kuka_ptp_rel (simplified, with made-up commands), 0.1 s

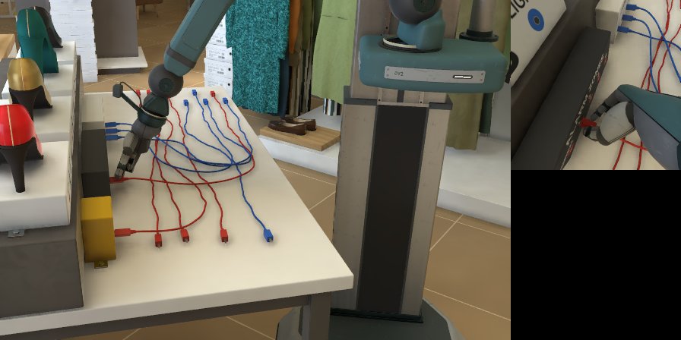R joints 75 65 83 9 104, 260 -624 40, 68 -27 -68, -73 -26 -63, 7, tips 16 31 124, 15 62 126, 7 46 62. Torso joints 699. Base. Camera 1488 -175 628, -91 -11 -41, -12 99 2

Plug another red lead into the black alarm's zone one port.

PTP_REL {A1 0.11, A2 -2.07, A3 2.83, A4 -1.07, A5 -0.41}
GRIP(11.9)
SET_middle({middle_x -0.5, middle_y -1.4, middle_z 2.8})
